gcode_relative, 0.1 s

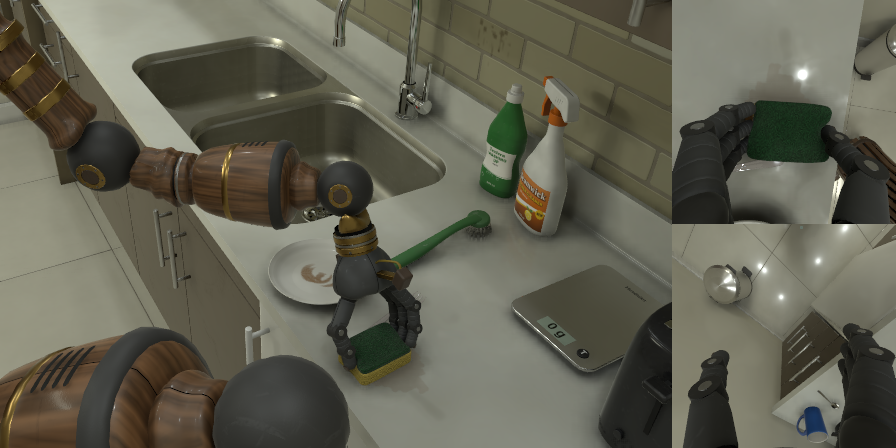R 698 -236 1115, 0 0 -100, 0 100 0, 126, tips 0 -75 145, 23 74 147, 0 74 147, -23 74 147. L 679 262 929, 32 -26 -91, -64 -77 -1, 76, tips 0 52 145, 23 -40 147, 0 -42 147, -23 -42 147. Camera 783 -490 1680, -18 79 -58, 97 25 4

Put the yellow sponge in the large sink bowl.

T2 G91 G1 X9.3 Y-9.5 Z-0.1 A0.0 B0.0 C0.0 S60.9
